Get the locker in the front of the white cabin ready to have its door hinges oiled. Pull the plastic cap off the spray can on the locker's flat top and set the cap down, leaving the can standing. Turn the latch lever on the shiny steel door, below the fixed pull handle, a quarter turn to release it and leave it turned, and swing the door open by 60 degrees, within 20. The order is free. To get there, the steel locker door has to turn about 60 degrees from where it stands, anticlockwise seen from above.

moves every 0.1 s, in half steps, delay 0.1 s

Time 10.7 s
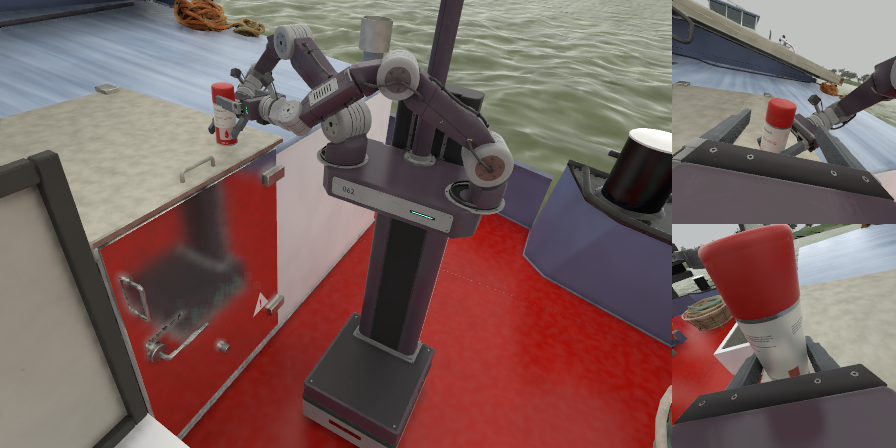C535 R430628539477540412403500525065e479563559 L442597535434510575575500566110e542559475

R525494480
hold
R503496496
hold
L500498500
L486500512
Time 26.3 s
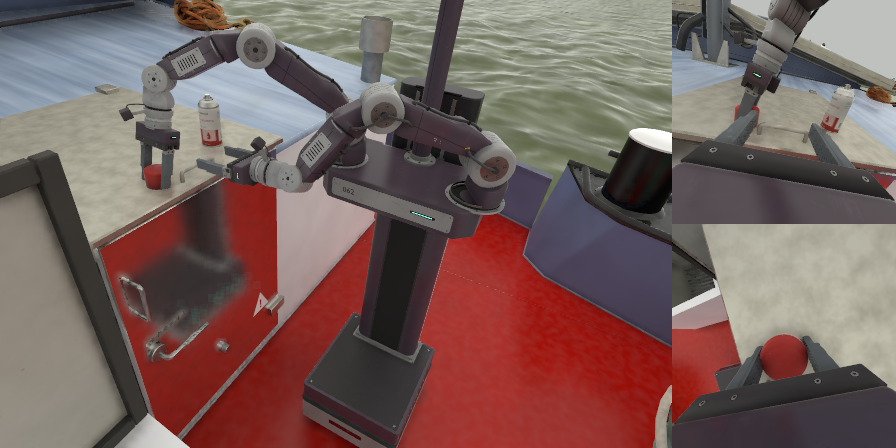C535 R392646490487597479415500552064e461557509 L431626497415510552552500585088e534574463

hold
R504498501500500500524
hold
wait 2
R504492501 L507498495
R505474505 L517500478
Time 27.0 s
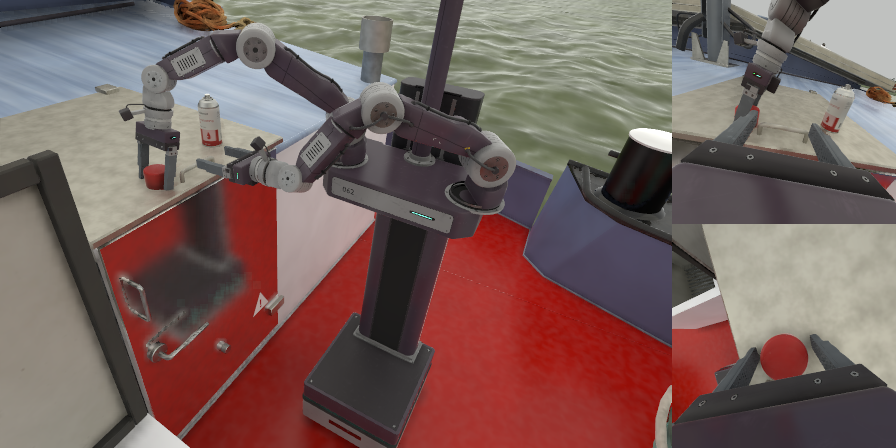C535 R393646490487597479415500552088e461557509 L431626497415510552552500585088e534574463

R509452509 L533502456
R515426510504502501500 L546504434
R519418505510502503500 L555504419
R522444489521504507500 L560506412
R522476473529508508500 L558506408
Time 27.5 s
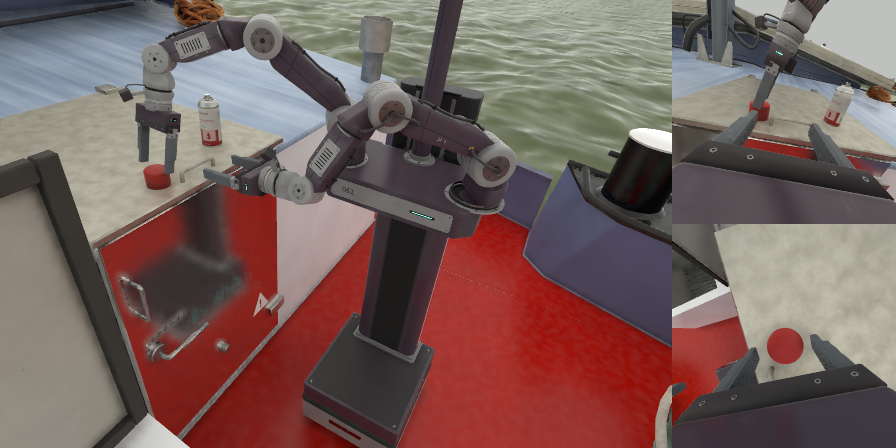C535 R395630492485598484416496554088e469549507 L441627481415510552552500585088e537569452

R524496461533510511500 L556508407
R524504459534510513500 L554508407
R528510460534508513500 L554506407
R532516460532508515500 L556506409
R535522459530510515500 L556508409
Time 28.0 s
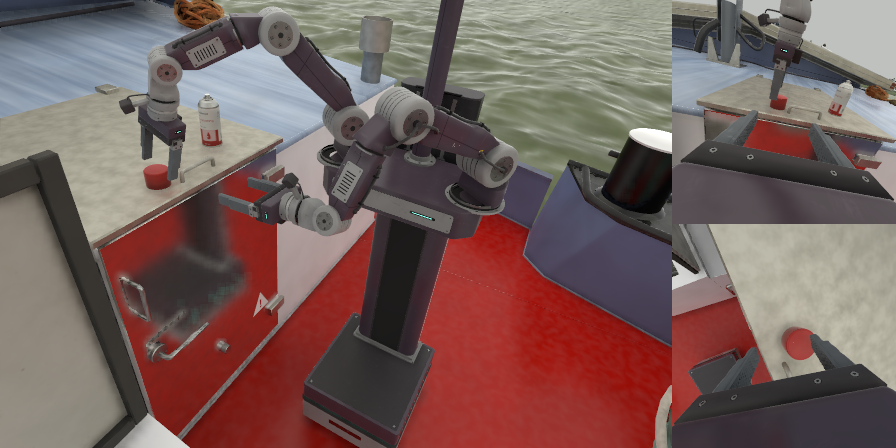C535 R401631483475596513421473555088e475546496 L454629459415510552552500585088e543568438

R537528459530510515460 L556508407
R537536459532508517460 L556508407
R537542459532508519460 L556508407
R538548461530508519480 L556508407
R538554463530508519500 L556506409
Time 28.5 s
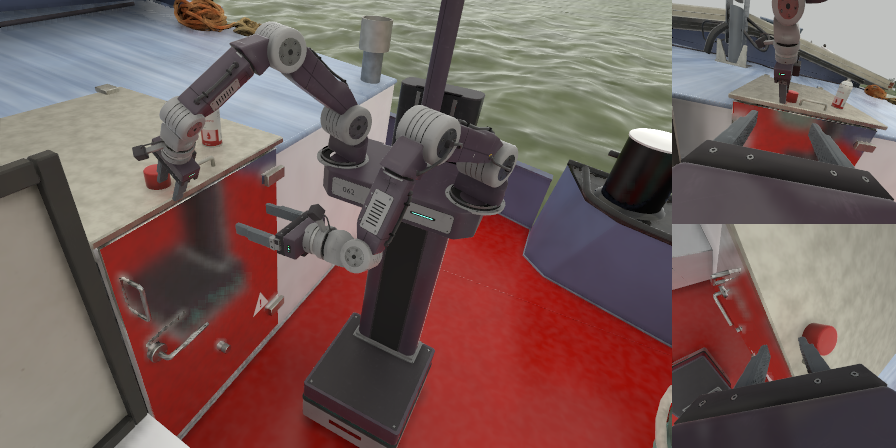C535 R410639471464583542432446549048e478552479 L468631434415510552552500585088e552571422

R535562467530508519500 L558506412
R533570471529508521500 L558508412
R528576476527506522500 L560508412
R523580483527506522500 L560506412
R513582496525504524500 L561506414
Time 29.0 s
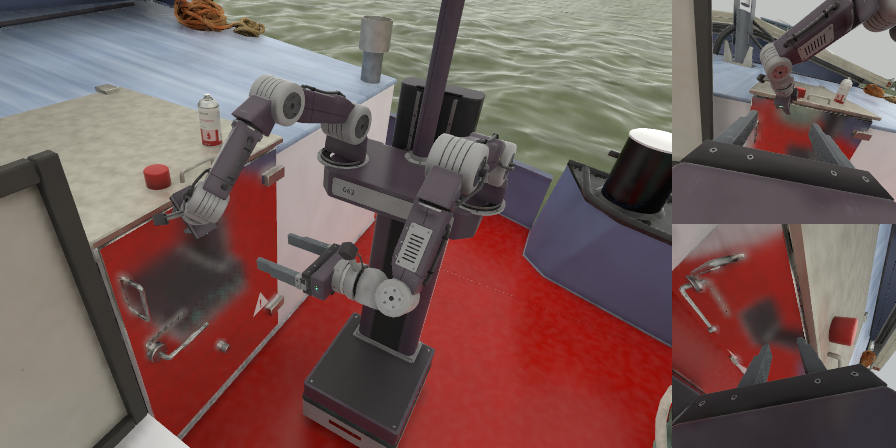C535 R418659462453558566449421533045e479582455 L485634407415510552553500585088e566580407

R505580505523502522500 L563506416
R500566510518500517500 L563506420
R498546512510500512500 L557504430
R499522508503500507500 L547504446
L534502465
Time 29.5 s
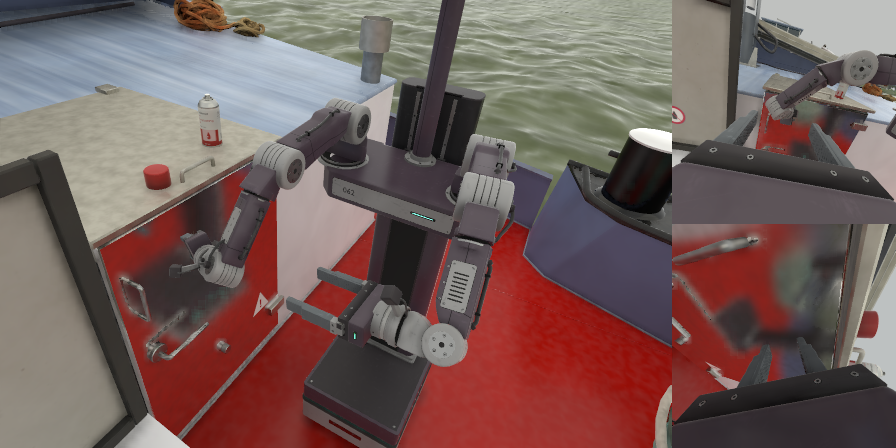C535 R419676463447538576463409520045e480608452 L500636386415510552553500585088e577594399

L519500485
hold
R502498502500500500500 L499498504500500500500
hold
R502500502
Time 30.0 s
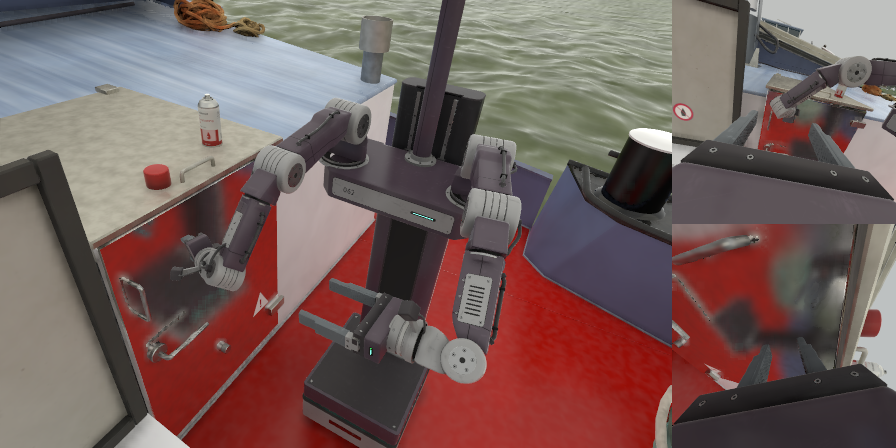C535 R419676463447538576464409520045e481608452 L504636382415510552553500585088e578596399

R502502502 L502502502
R502508502e500514500 L502508502e500516500
R500516502e500522500 L501516504e498522500
R500524502e500530500 L499524504e500530500
R502530502e500536500 L500530502e500536500
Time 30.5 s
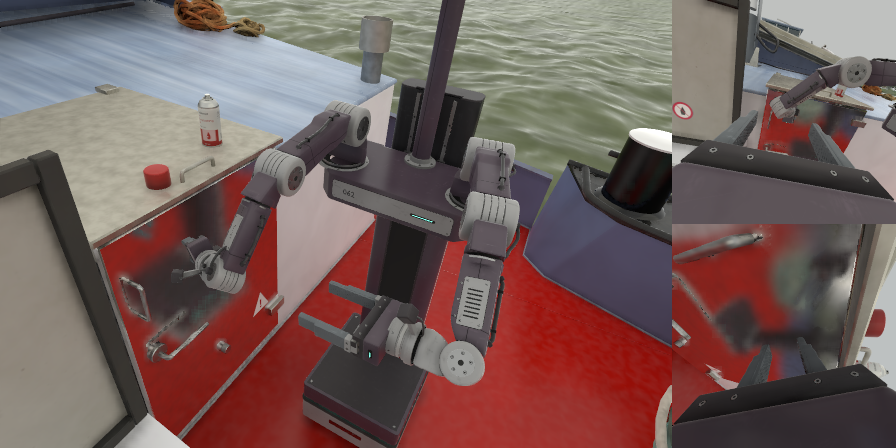C535 R419679463447538576464409520045e481610452 L504639382415510552553500585088e578599399

R502538502e500544500 L502538502e500544500
R502544502e500550500 L502544502e500550500
R502550502e500556500 L502550502e500556500
R500552502e502558502 L502552502e500558500
R500546502e500552502 L502546502e500550500
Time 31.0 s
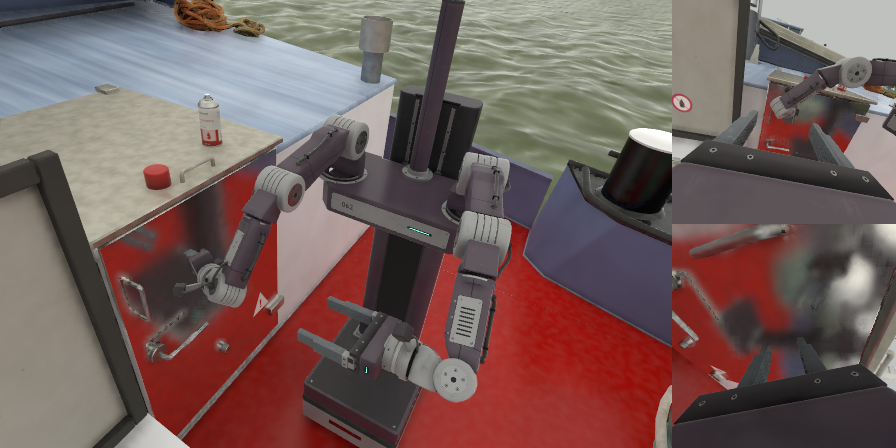C535 R419692463447538576464409520045e481625452 L504652382415510552553500585088e578613398

R502540502e500544500 L502538502e500544500
R502540502e500546500 L501540504e500546500
R502538502e500544500 L501540504e500546500
R502540502e500544500 L502540502e500546500
R502542502e500546500 L502540502e500548500
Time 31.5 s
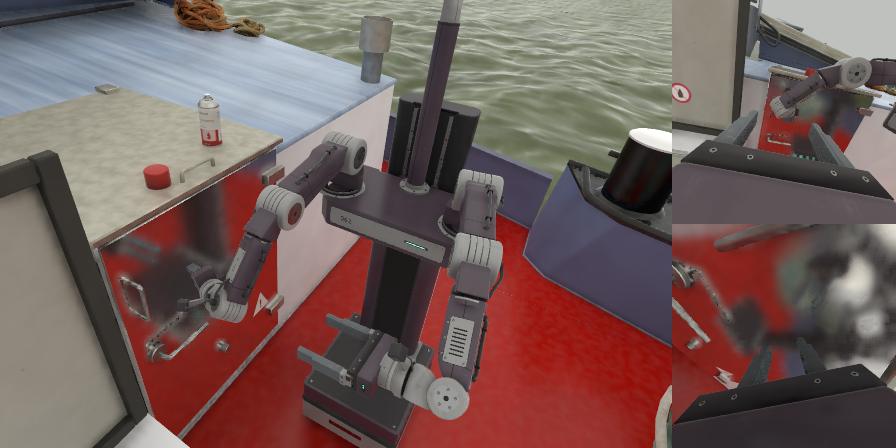C535 R419703463447538576464409520045e481636452 L504663382415510552553500585088e578624398

R502544502e500548500 L502542502e500548500
R500544502e500548500 L500544502e500550500
R500544502e500550500 L500544502e500550500
R502544502e500550500 L502544502e500550500
R502542502e500546500 L502542502e500548500
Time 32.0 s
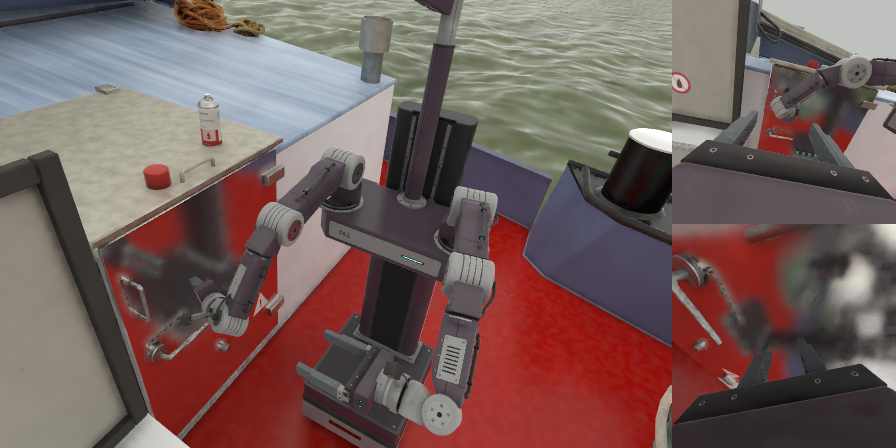C535 R419716463447538576464409520045e481649452 L503676382415510552553500585088e578637398

R502542502e500548500 L502542502e500548500
R502540502e500546500 L502540502e500546500
R502538502e500544500 L502538502e500544500
R502538502e500542500 L502538502e500542500
R502538502e500542500 L502538502e500542500
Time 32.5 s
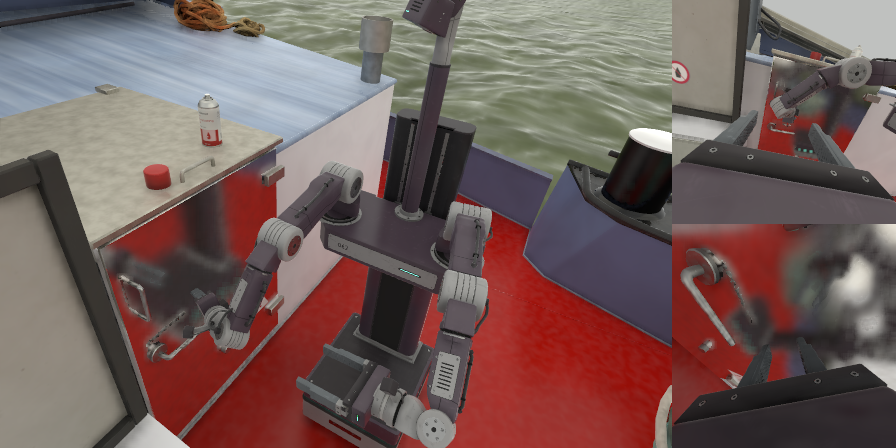C535 R419727463447538576464409520045e481660452 L504687382415510552553500585088e578648398

R500536502e500542500 L500536502e500542500
R500536500e500542500 L500536502e500542500
R502540502e500544500 L501540504e500544500
R502542502e500546500 L502542502e500546500
R502540502e500546500 L502540502e500546500
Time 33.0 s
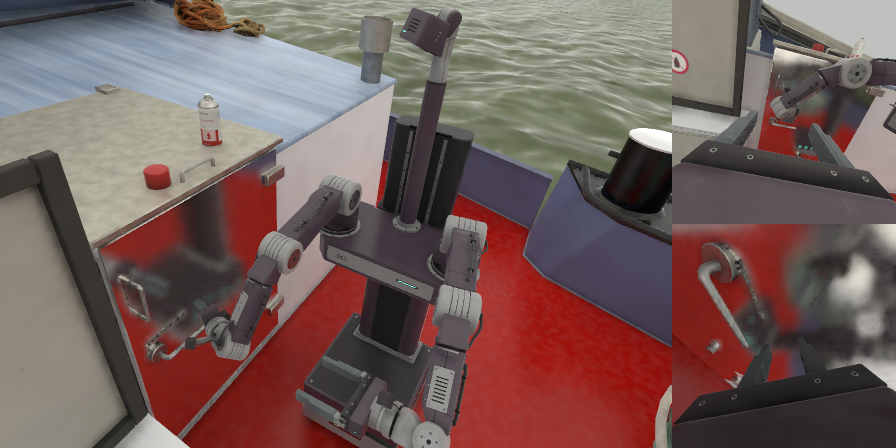C535 R419738463447538576464409520045e481671452 L504698382415510552553500585088e578659398

R502536502e500542500 L502536502e500542500
R500532500e500538500 L502532502e500538500
R500536500e500542500 L500536502e500542500
R502540502e500544500 L500540502e500546500
R502540502e500544500 L502540502e500544500
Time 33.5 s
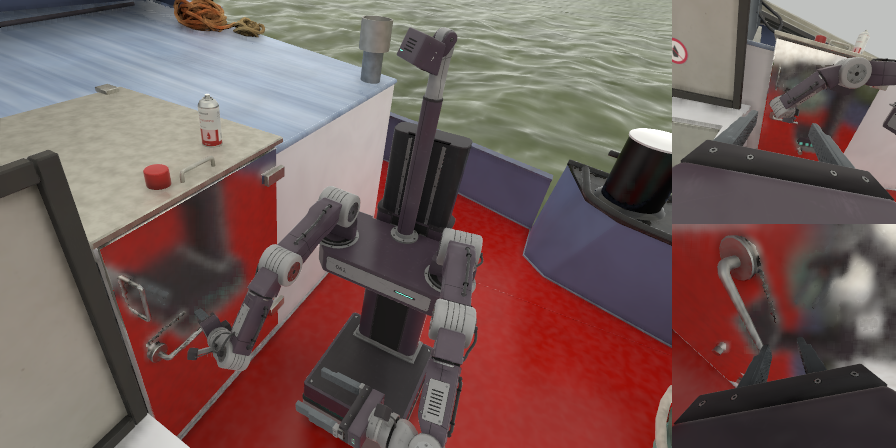C535 R419748463447538576464409520045e481681452 L504708382415510552553500585088e578669398

R502538502e500544500 L502538502e500544500
R500534502e500538500 L502532502e500538500
R500536502e500540500 L502534502e500540500
R502536502e500540500 L502536502e500542500
R502530500e500534500 L500532502e500538500
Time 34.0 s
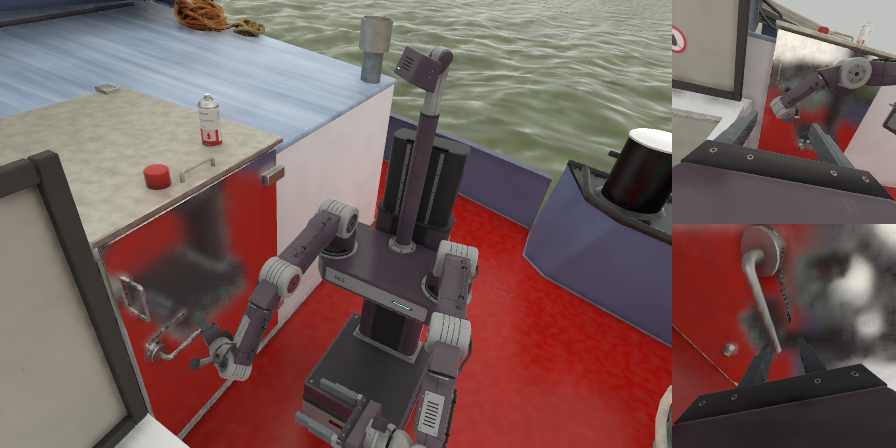C535 R419759463447538576464409520045e481691452 L504719382415510552553500585088e578679398

R502524500e500528498 L500526502e500532500
R500518502e500522500 L502518502e500524500
R500510502e500514500 L502508502e500514500
hold
hold
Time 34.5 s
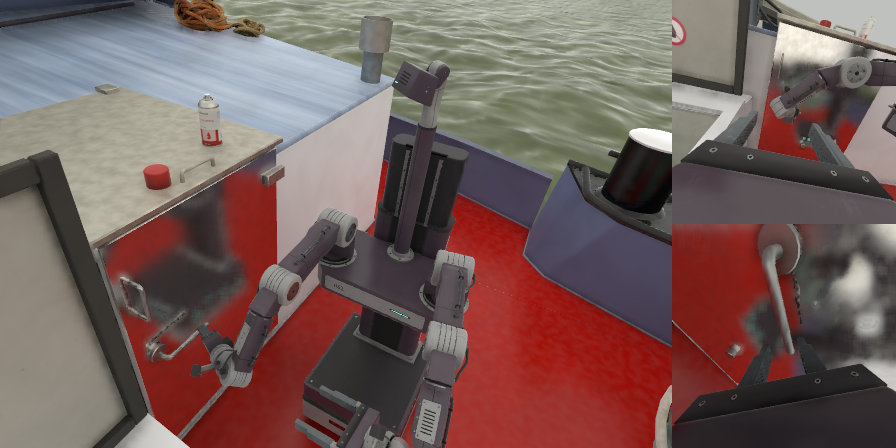C535 R419764463447538576464409520045e480696452 L504724382415510552553500585088e578684399

hold
hold
R492500515
R481500530
R476502537
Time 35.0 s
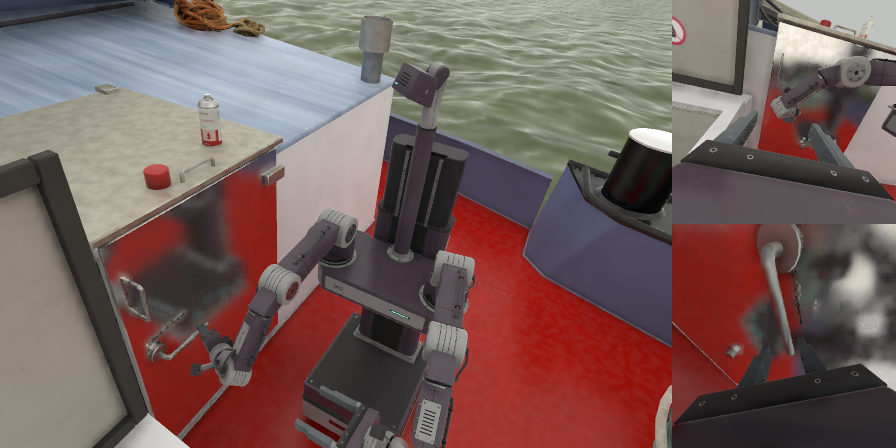C535 R417764466447538576464409520045e479694453 L504724382415510552553500585088e578684399

R478506537
R481508534
R486508524
R492504513
hold
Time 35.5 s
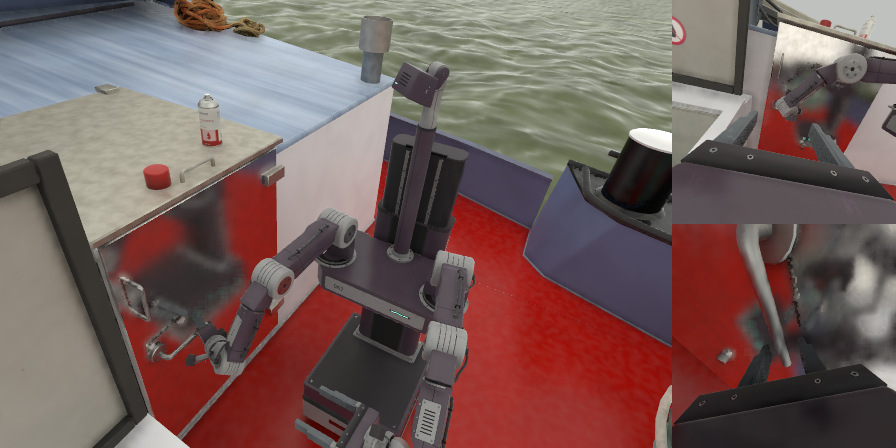C535 R412766473447538576464409520045e475693455 L504724382415510552553500585088e578684399

L502500502
R502498502500500500460
R500498502500500500460
R500498502500500500460
R500496502500500500485
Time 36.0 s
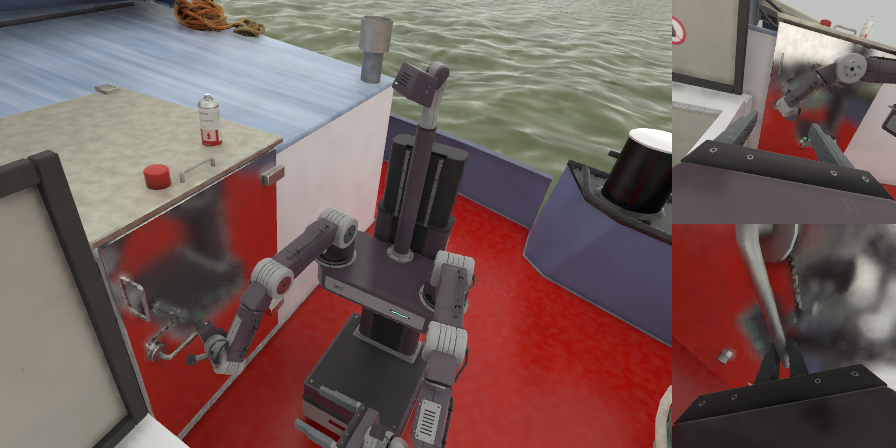C535 R412766473447538576464409521016e475693456 L504724382415510552553500585088e578684399

hold
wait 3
R500508502493500505500
R498518500486500510500
R496536497476500515500
R495546493467500515500
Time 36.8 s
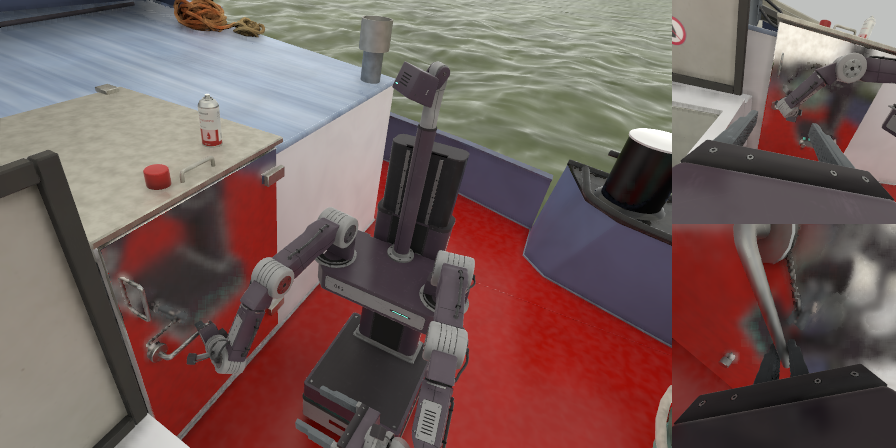C535 R412768473445540574467409525016e475693456 L504724382415510552553500585088e578684399

R493548491465500517500
R492550489463500517500
R490548484463500519500
R489546482463500519500
R487544478463500519500
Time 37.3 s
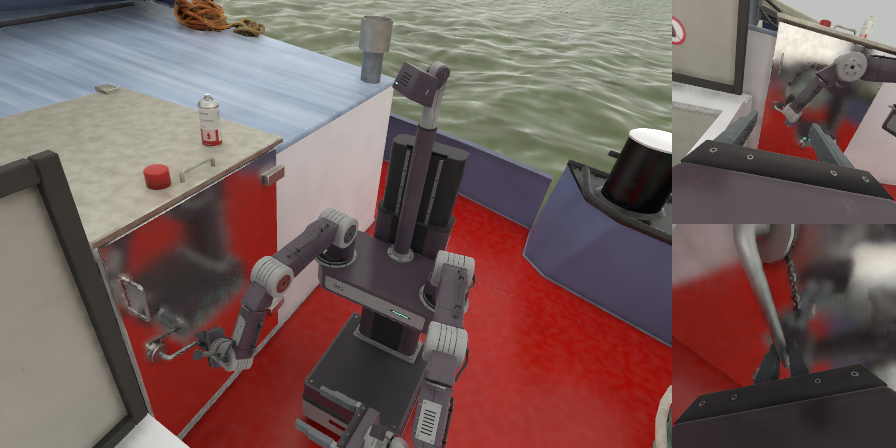C535 R410781470437550559483417553016e474692456 L504724382415510552553500585088e578684399

R485542476463500517500
R484540473463498519500
R482538469461498518500
R479536466461498518500
R479534464461498518500 L500498502
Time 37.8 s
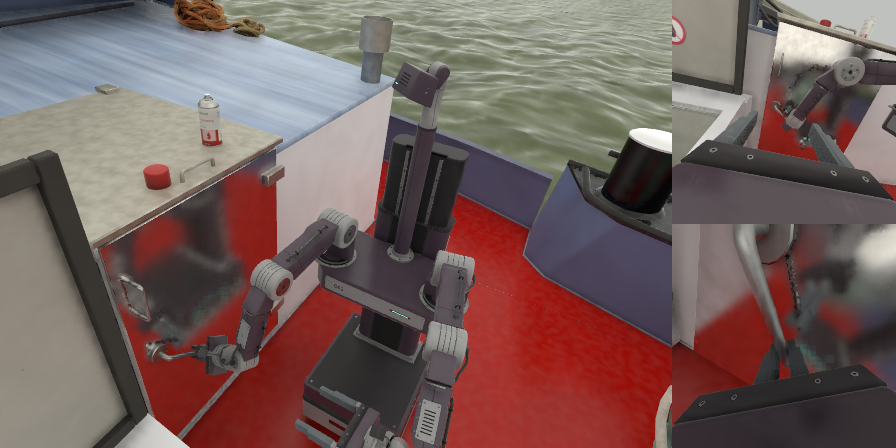C535 R407790463428554543496434575016e474697456 L504724382415510552553500585088e578684399

R477528462461498518500
R476526460461498518500
R476522458461498518500
R474518458461498520500
R472514455461500520500
